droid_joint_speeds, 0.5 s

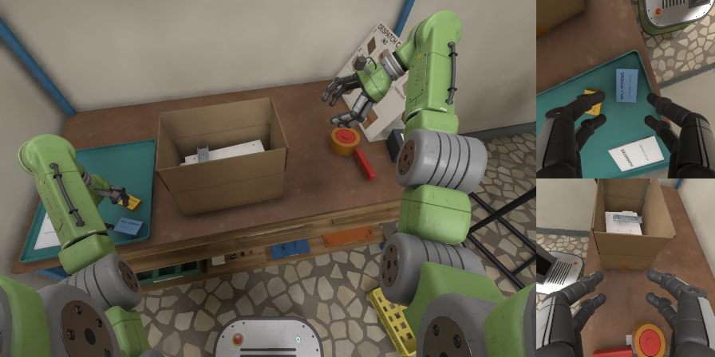R joints 15 44 55 8 105 -150 48, 639 -180 291, -2 66 -75, 97 19 14, 60, tips 19 -38 147, 18 38 146, -18 38 146, -18 -38 146. L joints 36 -18 90 33 49 -133 0, 428 444 100, 0 0 -100, -97 22 0, 57, tips 18 37 146, 18 -37 146, -18 -37 146, -18 37 146. Torso joints 659. Base. Head 0 55. Camera 106 0 735, 57 0 -82, 0 -100 0

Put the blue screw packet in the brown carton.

[0.00, 0.00, 0.00, 0.00, 0.00, 0.00, 0.00, 0.52, 0.000, 0.000, 0.000, 0.000, 0.000, 0.000, 0.000, 0.000, 0.000, 0.000, 0.000, 0.000, 0.03, 0.04, -0.30, 0.09, -0.18, 0.29, -0.23, 0.54, 0.000, 0.000, 0.000, 0.000, 0.000, 0.000, 0.000, 0.000, 0.000, 0.000, 0.000, 0.000, 0.000, 0.000, 0.000, 0.000, 0.00, 0.00]
